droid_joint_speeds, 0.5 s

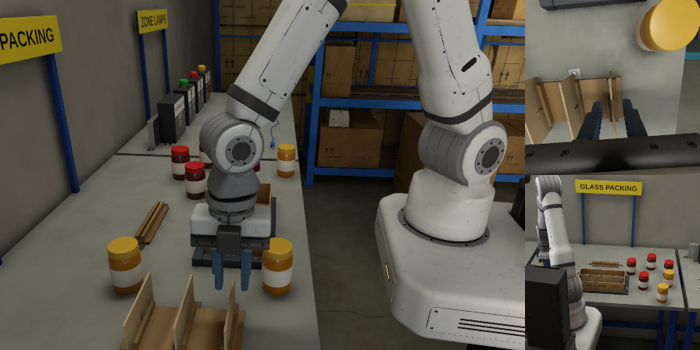R joints -33 25 122 0 33 -65, 425 236 89, 0 1 -100, -99 -12 0, 28. Torso joints 503. Base. Camera 313 702 479, 13 -90 -41, -99 -16 2

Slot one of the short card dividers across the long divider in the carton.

[0.00, 0.11, 0.02, 0.00, -0.13, 0.00, 0.99, 0.000, 0.000, 0.000, 0.000]
